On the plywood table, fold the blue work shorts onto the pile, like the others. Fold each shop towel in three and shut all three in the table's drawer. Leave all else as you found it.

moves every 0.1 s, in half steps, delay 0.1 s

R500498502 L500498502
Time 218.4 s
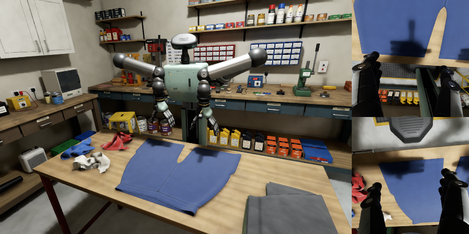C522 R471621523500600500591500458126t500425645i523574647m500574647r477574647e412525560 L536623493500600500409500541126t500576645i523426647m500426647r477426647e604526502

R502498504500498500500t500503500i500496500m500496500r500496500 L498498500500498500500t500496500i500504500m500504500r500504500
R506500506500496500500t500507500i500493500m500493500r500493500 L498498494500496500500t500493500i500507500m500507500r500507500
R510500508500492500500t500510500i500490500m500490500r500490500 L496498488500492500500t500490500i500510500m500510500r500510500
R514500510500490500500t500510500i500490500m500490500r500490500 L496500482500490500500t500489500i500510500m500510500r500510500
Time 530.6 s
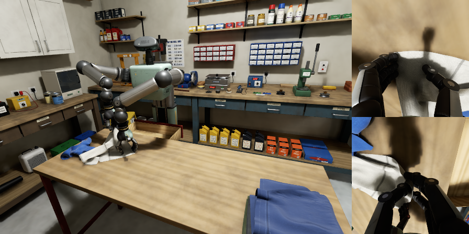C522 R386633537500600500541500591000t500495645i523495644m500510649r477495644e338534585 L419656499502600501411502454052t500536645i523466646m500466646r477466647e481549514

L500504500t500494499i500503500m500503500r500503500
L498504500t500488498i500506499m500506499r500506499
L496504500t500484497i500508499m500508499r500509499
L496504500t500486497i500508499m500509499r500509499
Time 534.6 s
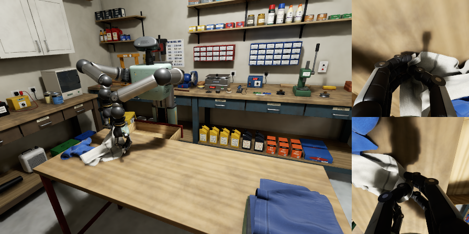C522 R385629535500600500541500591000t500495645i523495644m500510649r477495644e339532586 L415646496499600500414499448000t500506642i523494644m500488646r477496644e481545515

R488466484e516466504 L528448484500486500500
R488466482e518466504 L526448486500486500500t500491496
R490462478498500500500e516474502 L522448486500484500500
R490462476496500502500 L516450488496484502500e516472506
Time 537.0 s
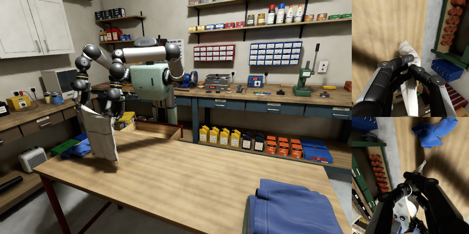C522 R365575492485594468538535585000t500495645i523495644m500510649r477496645e358508588 L419586466485593468457465417000t500505643i523498644m500488648r477498644e495515525

R488470480490500504500 L494470482492494506500
R492478486 L496478488494496504500
R496486492496500502500 L498484494496498502500
R498492498
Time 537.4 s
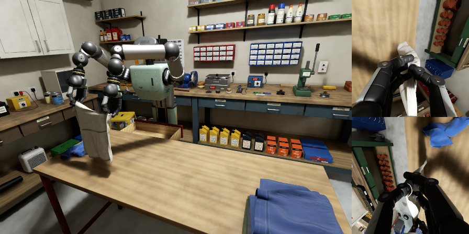C522 R363569486483591462537541583000t500495645i523495644m500510649r477497645e361507587 L417579461482591463462459417000t500505643i523498644m500488648r477498644e493513526

hold
hold
hold
hold
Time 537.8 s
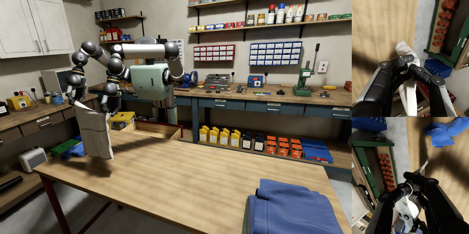C522 R362568486482591462537542583000t500495645i523495644m500510649r477497645e361507587 L417579461482591462462458417000t500505643i523498644m500488648r477498644e493513526

hold
hold
hold
hold
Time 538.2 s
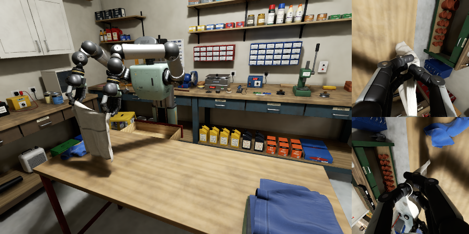C522 R362568486482591462537542583000t500495645i523495644m500510649r477497645e361507587 L417579461482591462462458417000t500505643i523498644m500488648r477498644e493513526

hold
hold
hold
hold
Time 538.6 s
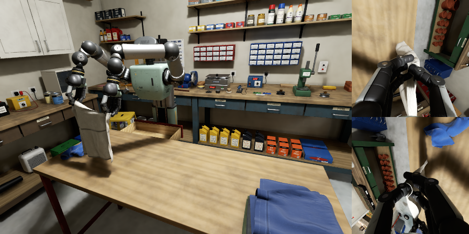C522 R362568486482591462537542583000t500495645i523495644m500510649r477497645e361507587 L417579461482591462462458417000t500505643i523498644m500488648r477498644e493513526

hold
hold
hold
hold
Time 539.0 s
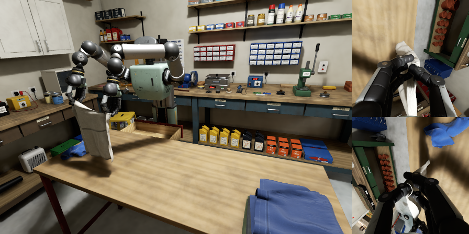C522 R362568486482591462537542583000t500495645i523495644m500510649r477497645e361507587 L417579461482591462462458417000t500505643i523498644m500488648r477498644e493513526

hold
hold
hold
hold
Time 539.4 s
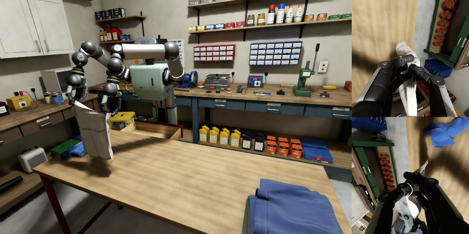C522 R362568486482591462537542583000t500495645i523495644m500510649r477497645e361507587 L417579461482591462462458417000t500505643i523498644m500488648r477498644e493513526

R500506506 L500506504
R502516508 L502514508
R504526510 L502524510
R506534512e486510500 L502530512
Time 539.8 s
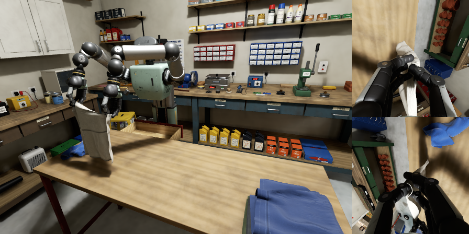C522 R363571486482591462537542583000t500495645i523495644m500510649r477497645e360508587 L417581462482591462462458417000t500505643i523498644m500488648r477498644e494514526

R508538518e482508504 L504534518
R510538526500500498500 L506536526
R515534534 L513532534
R517530542502500498500 L517528540500500498500
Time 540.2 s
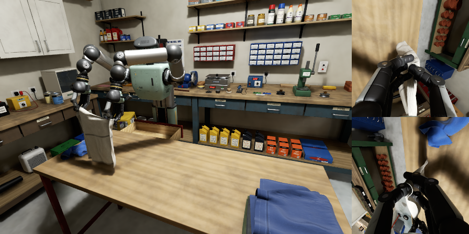C522 R364579490483591461538542583000t500495645i523495644m500510649r477496645e356509589 L418589465482591462462458417000t500505643i523498644m500488648r477498644e497516524

R521528546 L519526540502500498500e516502500
R521528546 L519526542
R519528544504500498500 L519526540504498500500
R519528542 L517528538504500498500
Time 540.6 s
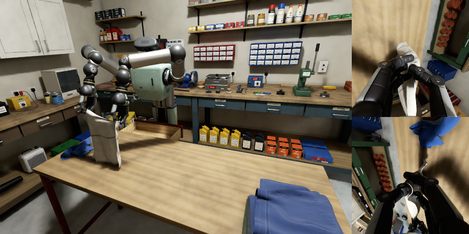C522 R369586499483591462538541583000t500495645i523495644m500510649r477496645e350510593 L422595474483591463462459417000t500505643i523498644m500488648r477498644e502517524

R517530540504500498500 L517530536504500498500
R517532542504500498500 L517530538504500498500
R519530542504500498500 L519530538504500498500
R519528542504500498500 L519530538504500498500
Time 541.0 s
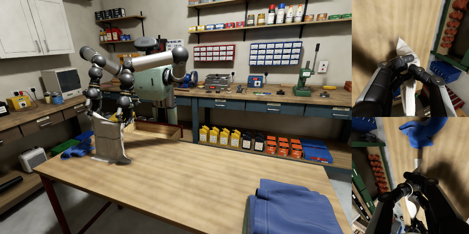C522 R372593507485592465538538584000t500495645i523495644m500510649r477496645e346511594 L425602482484593466462462416000t500505643i523498644m500488648r477498644e506519523

R519530540504500498500e494504500 L517528536504500498500
R517532540504500498500 L517530536504500498500
R517532538504500498500 L517532536504500498500
R517532538506500498500 L517532534504500498500
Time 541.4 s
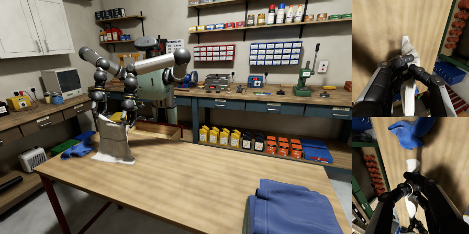C522 R376600516486594468539535585000t500495645i523495644m500510649r477496645e343512596 L429609489485594468461465415000t500505643i523498644m500488648r477498644e509521522

R517532538506500498500 L515530534504500498500
R517534538506500498500 L517534534506500498500
R515534538506500496500 L517534534506500496500
R515534536506500496500 L515534532506500496500e494508496
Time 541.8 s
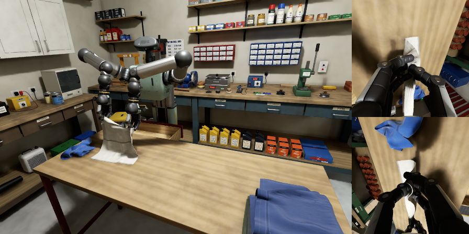C522 R380607523487595472539531587000t500495645i523495644m500510649r477496644e342515595 L432616496487595472461469413000t500505643i523498644m500488648r477498644e510525520

R515536536506500498500 L513534532506500498500
R515536536506500498500 L513534532506500498500
R517536536506500498500 L517536532506500498500
R517536536506500498500 L515536532506500498500
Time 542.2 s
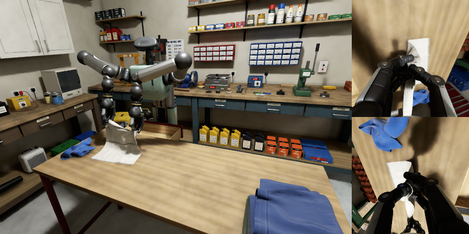C522 R383616531489596476540526588000t500495645i523495644m500510649r477496644e340518594 L435624503489596476460473412000t500505643i523498644m500488648r477498644e510527519

R517538536506500498500e500514490 L514534530506500498500
R517538536506500496500 L514532530504500496500
R517534534504500496500 L515532532504500496500
R515534534506500498500 L513532532506500498500
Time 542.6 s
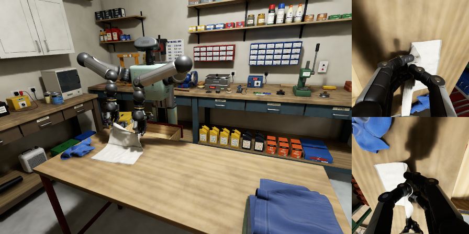C522 R387624538491598480540522589000t500495645i523495644m500510649r477496644e339521592 L438632509491597479460478411000t500505643i523498644m500488648r477498644e510531518

R515538536508500498500 L512532530508500498500
R515536536506500496500 L512530528508500496500
R515536536506500496500 L512530528508500496500
R515536536508500496500 L512530530508500496500
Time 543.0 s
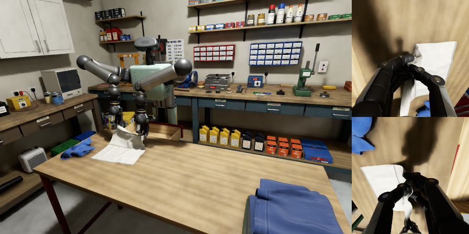C522 R390632545493599484541517590000t500495645i523495644m500510649r477496644e339526589 L441639515493599485459483410000t500505643i523499644m500488648r477498644e510535516

R517538536508500496500 L512530530506500498500e496516494
R515536534508500496500 L512528528506500498500e492510496
R515536534508500496500 L514528528508500496500e496516494
R517536534508500496500 L512526528508500496500e494520494
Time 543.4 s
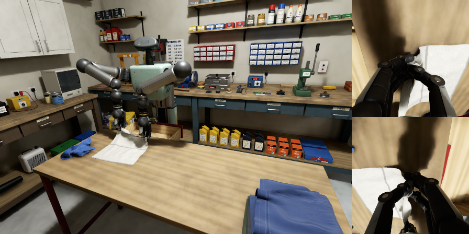C522 R393640552496599490541510591000t500495645i523495644m500510649r477496644e338531587 L443646521495599490459489409000t500505643i523499644m500488648r477498644e509538515

R517536536508500496500 L512524528508500496500e496518494
R515534536508500496500 L512522528508500496500e494514496
R515530532506500498500 L512520526508500496500
R512526530506500498500 L510516524508500498500
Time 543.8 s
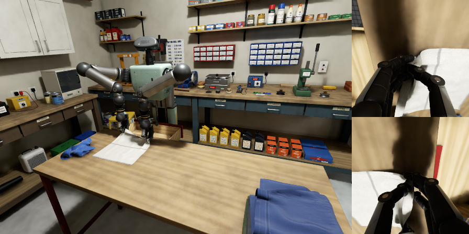C522 R396649559499600496541504591000t500495645i523495644m500510649r477496644e338537584 L446651527498600496459496409000t500505643i523499644m500488648r477498644e508541514

R510518522506500498500 L508510520506500498500
R506514516504500498500e500508496 L506506514
R502506508 L502502508
hold
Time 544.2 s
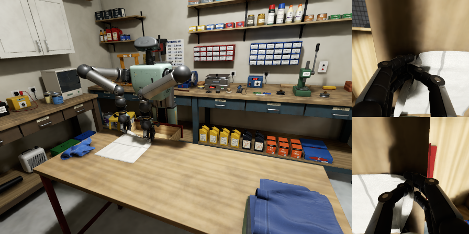C522 R398653563500600500541500591000t500495645i523495644m500510649r477495644e339541582 L447654530500600500459499409000t500505643i523499644m500488648r477498644e507543514

L500500502
hold
hold
hold
R500500502
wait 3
R500502502 L500502502
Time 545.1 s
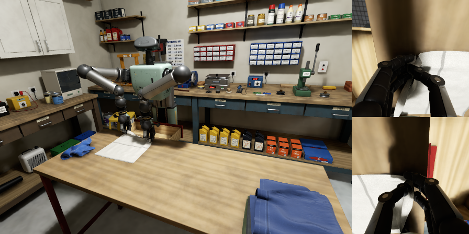C522 R398653563500600500541500591000t500495645i523495644m500510649r477495644e339541582 L447654530500600500459500409000t500505643i523499644m500488648r477498644e507544514

R500506502 L500504502
R500508502 L500506502502500500500
R500508502502502500500 L500506502
R500506502 L500504502
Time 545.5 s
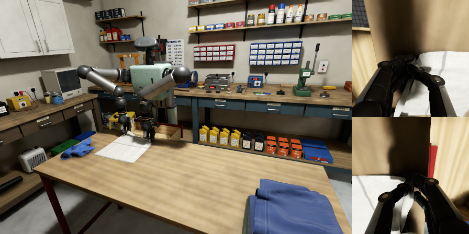C522 R398654563500600500541500591000t500495645i523495644m500510649r477495644e339541582 L447655530500600500459500409000t500505643i523499644m500488648r477498644e507544513

R500502502500500500500
hold
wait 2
R500500502502500498500 L500500502500500498500
L500500502502500498500
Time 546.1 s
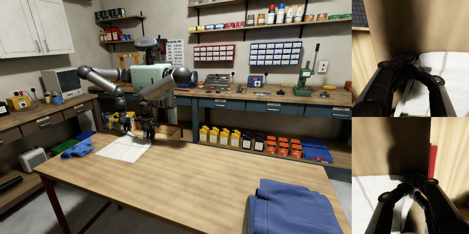C522 R398655563500600500542500591000t500496645i523495644m500510649r477495644e339542582 L447655531500600501459500409000t500505642i523499644m500488648r477498644e507545513

R498500502502500500500
R500500506502500500500t500509495i500502500m500488495r500501500 L502500504502500500500t500492496i500499500m500511496
R504500510t500501498i500509502m500494497r500509502 L504500508t500500499i500494501m500505497r500495501
R504500512t500499499 L504498510t500506501i500492502m500502498r500492502
